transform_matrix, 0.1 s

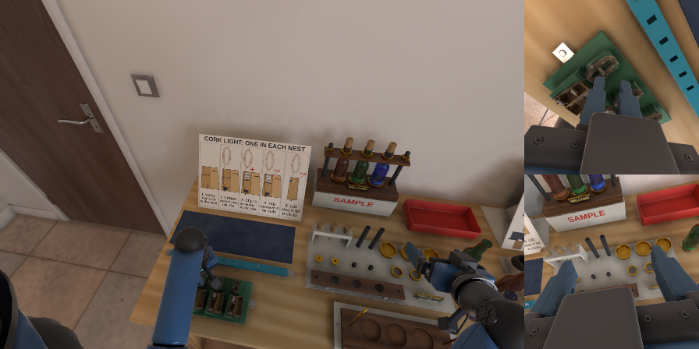R 453 -328 303, 82 0 -57, 0 -100 0, 94. L 388 247 57, 0 -1 -100, 65 -76 0, 19. Base. Camera 109 14 866, 67 12 -73, 18 -98 0
right matrix: 0.574 -0.001 0.819 0.453 -0.001 -1.000 0.000 -0.328 0.819 -0.001 -0.574 0.303; gripper: 0.094
left matrix: 0.758 0.652 -0.003 0.388 0.652 -0.758 -0.006 0.247 -0.006 0.003 -1.000 0.057; gripper: 0.019
base: 0.000 0.000 0.000

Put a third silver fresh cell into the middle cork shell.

right matrix: 0.574 -0.001 0.819 0.452 -0.001 -1.000 0.000 -0.328 0.819 -0.001 -0.574 0.303
left matrix: 0.483 0.876 -0.001 0.414 0.876 -0.483 -0.006 0.268 -0.006 0.002 -1.000 0.058
